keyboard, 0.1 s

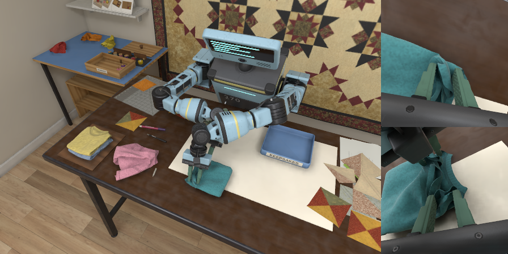R 49 864 727, -34 61 -72, -83 17 54, 28. L 5 870 623, -13 93 -36, -94 0 33, 28. Base. Camera 900, -1 68 74, 100 1 0

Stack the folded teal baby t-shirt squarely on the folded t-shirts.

-
